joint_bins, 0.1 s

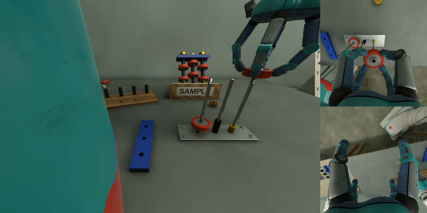R joints 123 57 -89 87 125 -98 -35, 447 -184 368, 0 0 -100, 0 100 0, 126, tips 0 -73 123, 72 0 123, 0 72 123, -72 0 123. L joints 112 56 -99 112 -70 72 85, 409 163 176, 1 2 -100, 97 22 2, 41, tips 0 27 123, 27 0 123, 0 -27 123, -27 0 123. Torso joints 447. Base. Head 58 30. Camera 125 77 215, 46 74 -50, 85 -53 0

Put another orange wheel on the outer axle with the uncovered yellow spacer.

128 128 128 128 128 128 128 255 128 128 128 128 128 128 128 128 128 128 128 128 127 128 128 128 127 127 128 53 128 128 128 128 128 128 128 128 128 128 128 128 128 128 128 128 128 128
